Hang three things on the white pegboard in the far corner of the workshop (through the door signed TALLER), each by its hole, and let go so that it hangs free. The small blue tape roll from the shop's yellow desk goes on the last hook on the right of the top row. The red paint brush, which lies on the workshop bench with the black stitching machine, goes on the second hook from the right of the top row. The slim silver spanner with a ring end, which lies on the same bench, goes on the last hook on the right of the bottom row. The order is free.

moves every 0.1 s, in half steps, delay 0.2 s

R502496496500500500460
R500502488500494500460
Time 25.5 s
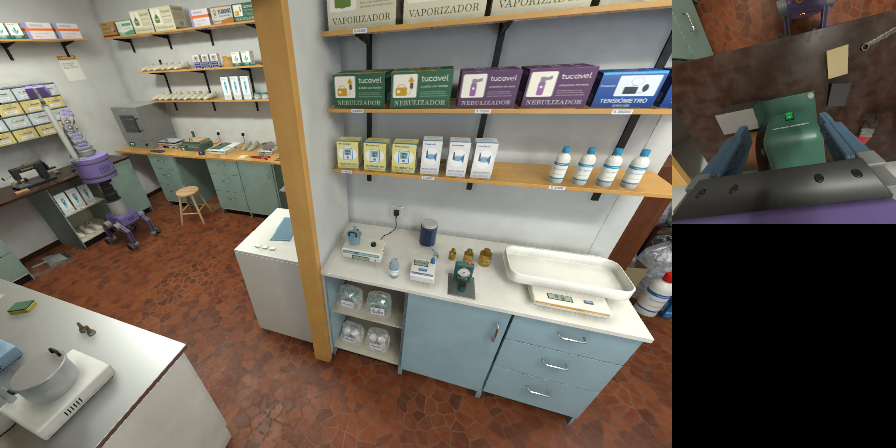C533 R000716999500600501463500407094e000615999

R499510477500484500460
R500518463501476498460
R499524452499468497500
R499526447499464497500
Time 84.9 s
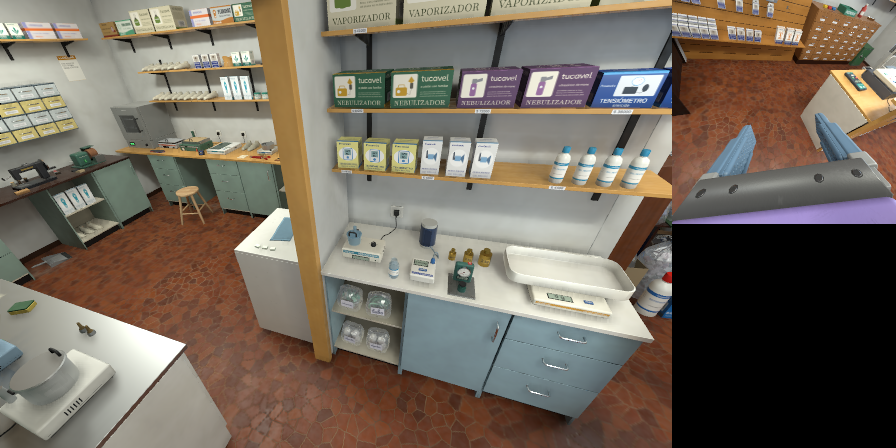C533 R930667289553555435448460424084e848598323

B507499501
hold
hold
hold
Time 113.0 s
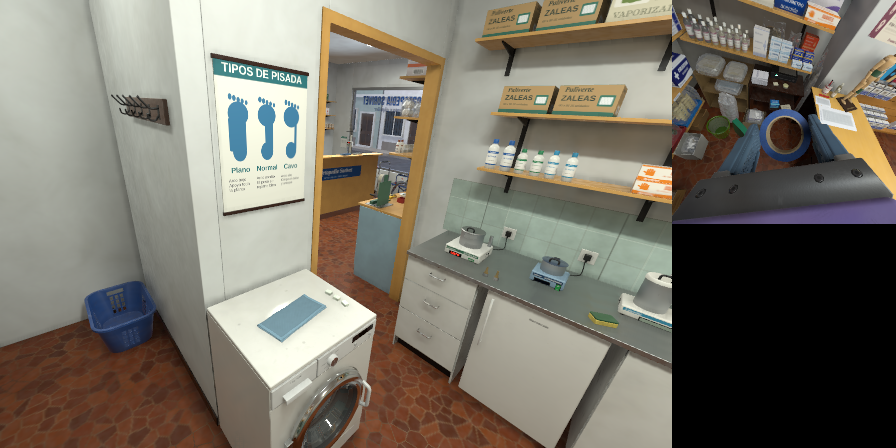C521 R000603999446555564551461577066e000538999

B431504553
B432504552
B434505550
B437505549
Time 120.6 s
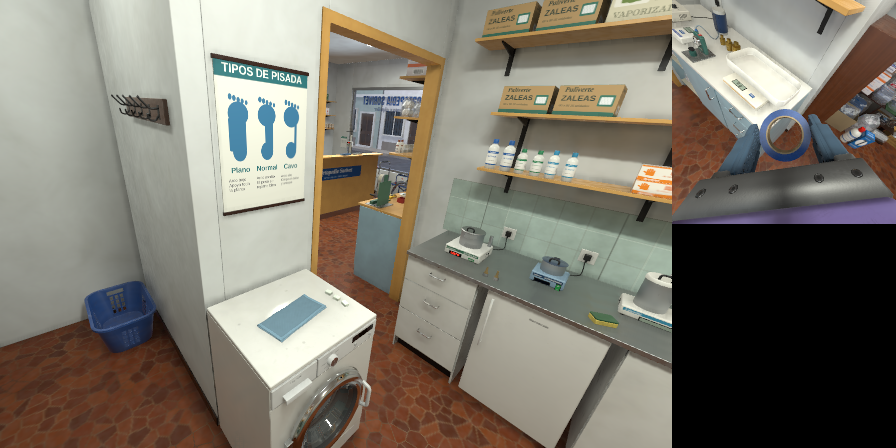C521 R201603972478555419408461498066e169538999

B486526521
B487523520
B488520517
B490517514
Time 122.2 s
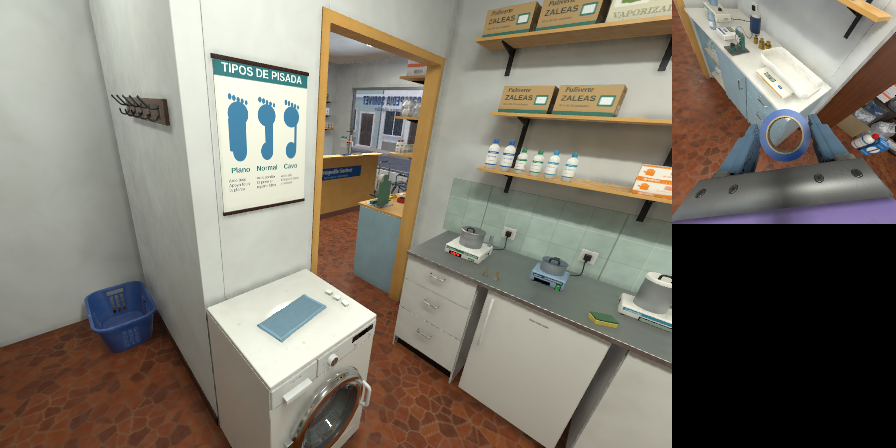C521 R228603997488555417409461487066e188538999

B530506501
B534506501
B538507501
B541508501
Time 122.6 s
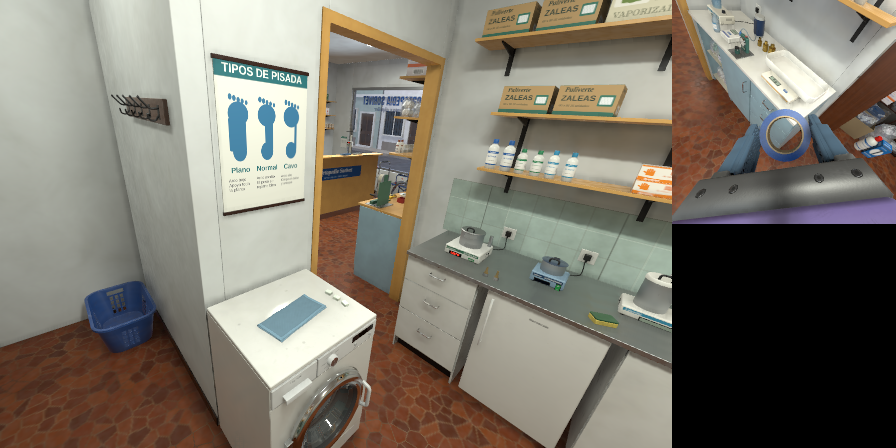C521 R239603988488555417409461487066e201538999

B545508501
B548509502
B551510502
B554510502
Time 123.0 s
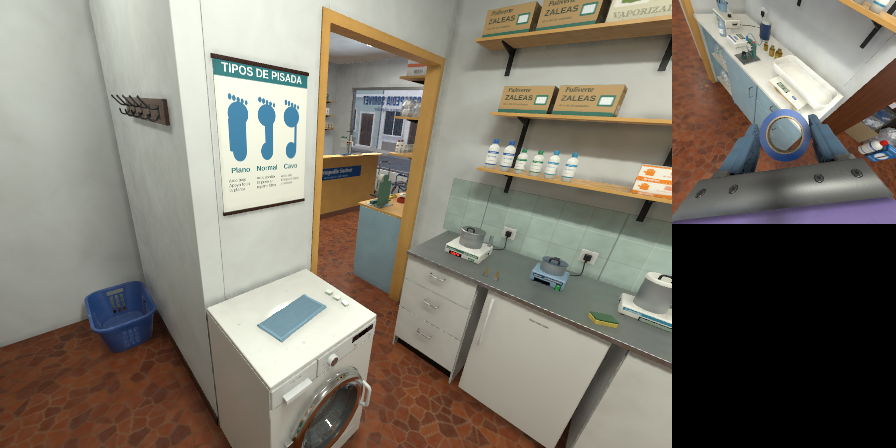C521 R253603978489555417409461487066e212538999

R501498502 B557511502
B560512502
B562512502
B564512502
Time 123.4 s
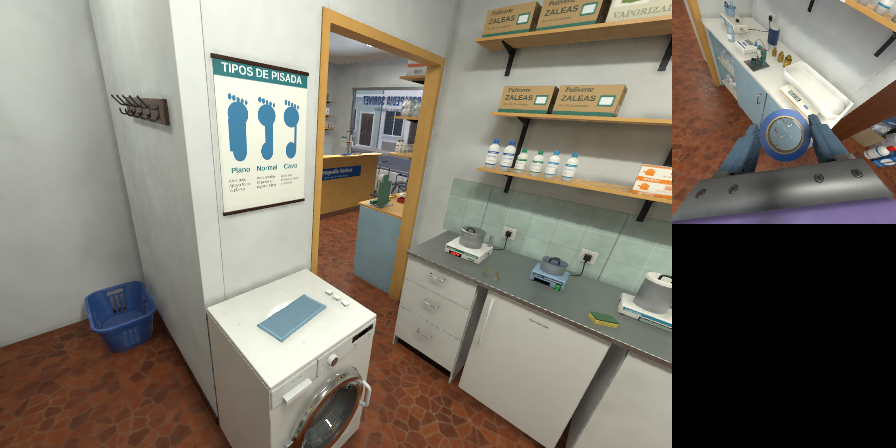C521 R273603963489555417409461486066e231538999

B566512502
B568513502
B568513502
B571513502
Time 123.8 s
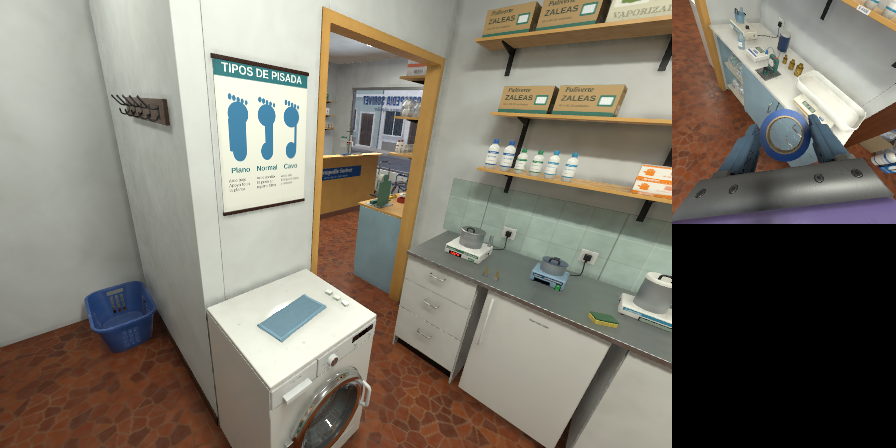C521 R300603943490555417409461485066e260538999

B572514502
B572514502
B573514502
B573514502
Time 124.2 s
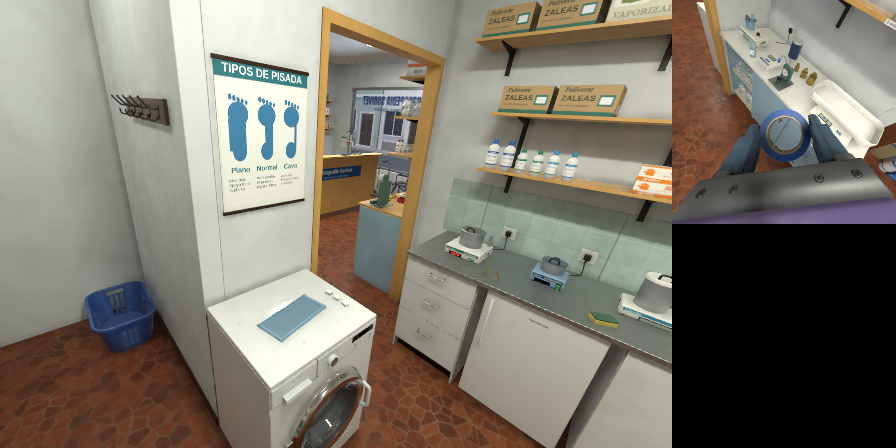C521 R327603924490555417409461485066e286538996

B574514503
B574514503
B573514502
B572514502
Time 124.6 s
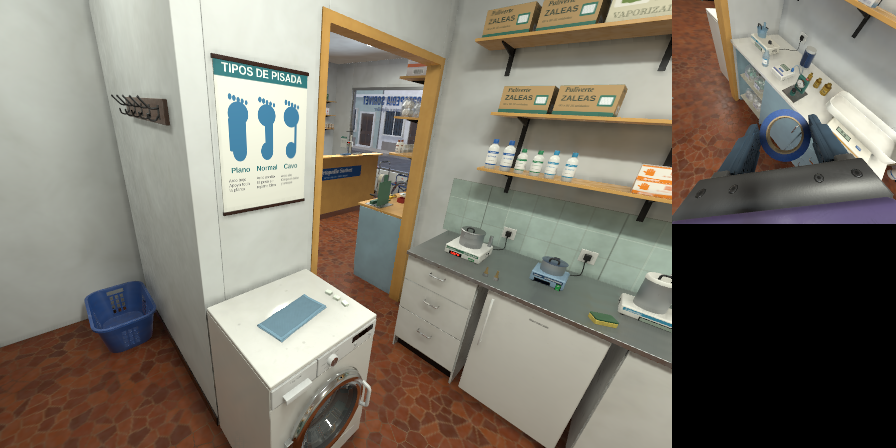C521 R351603908491555417409461484066e306538982

B571514502
B571514502
B570513502
B569513502
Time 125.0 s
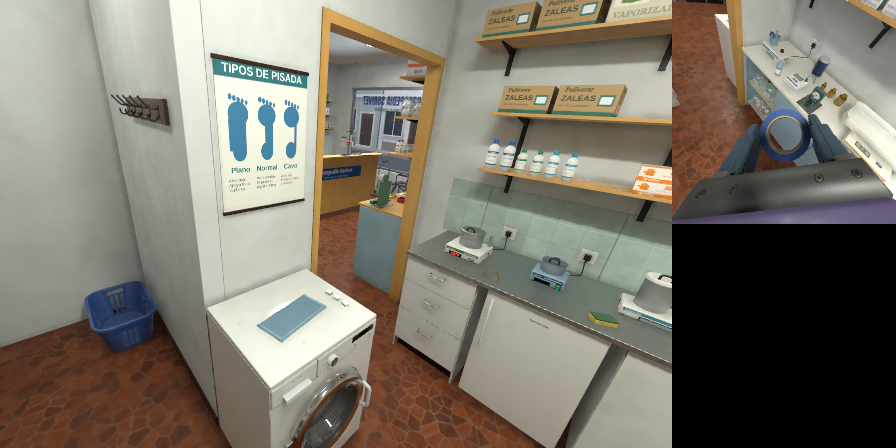C521 R378603889491555417410461484066e333538963

B566512502
B563512502
B561512502
B559512502
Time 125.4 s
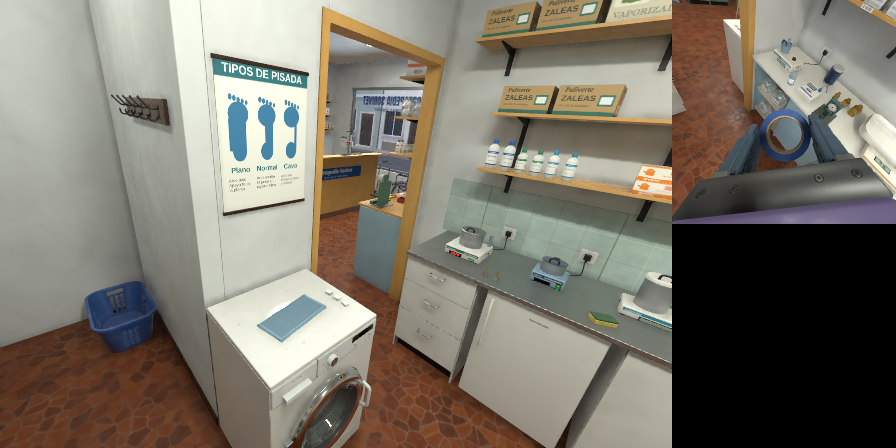C521 R403603872492555417410461483066e358538945

B557511502
B555510502
B552510502
B548509501
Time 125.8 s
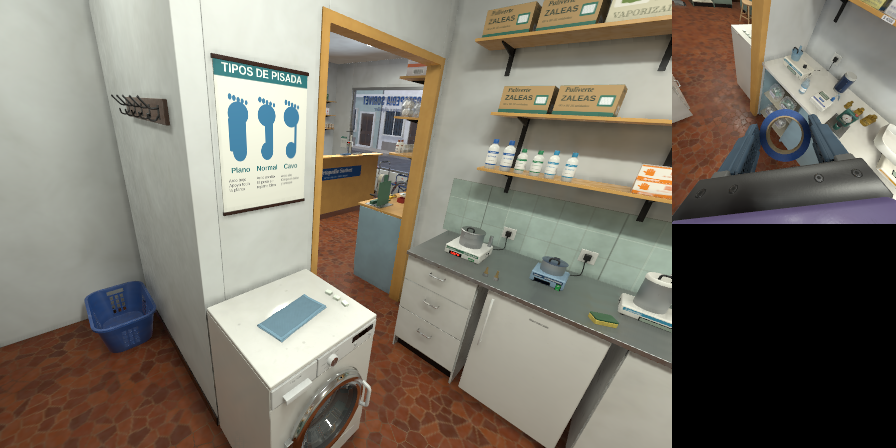C521 R428603855492555417410461482066e385538926

B545509501
B542508501
B538507502
B535506501
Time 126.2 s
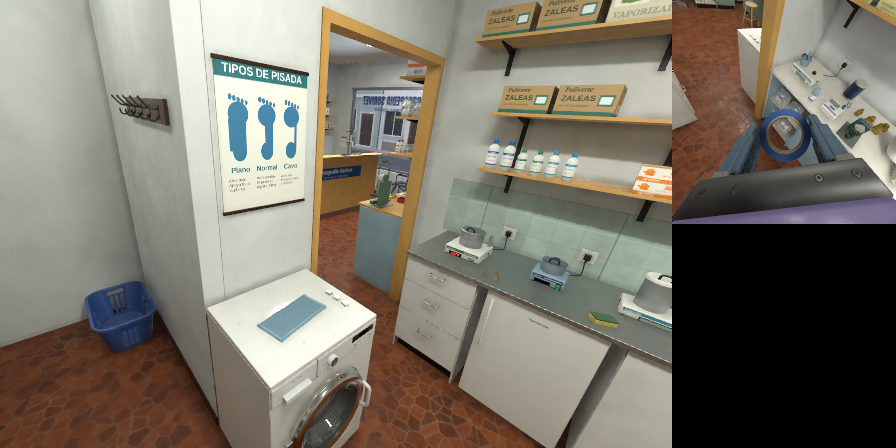C521 R443603845493555417410461482066e398538917

B530506501
B527505501
B523504501
B519504500
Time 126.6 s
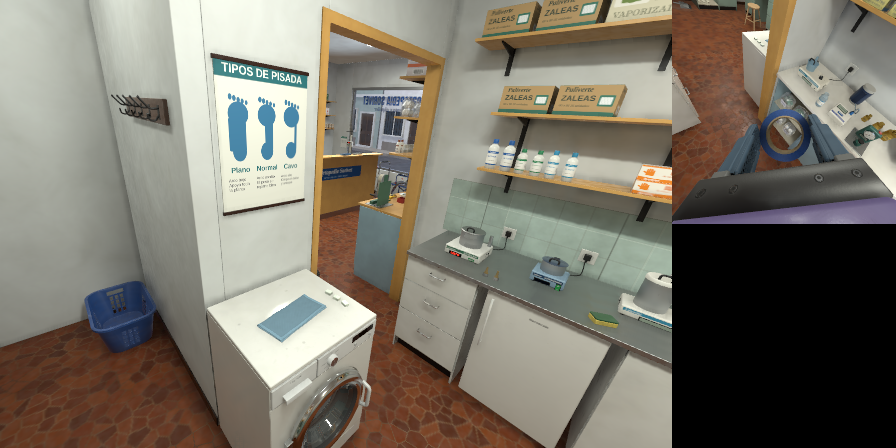C521 R457603836493555417410461482066e414538906

B514503500
B510502501
B506501501
hold
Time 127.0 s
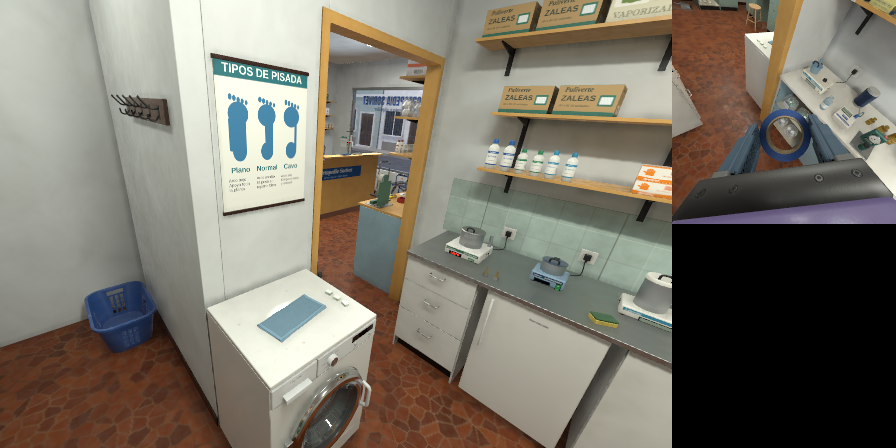C521 R463603832493555417410461482066e420538902

hold
hold
B501500500
B505499500
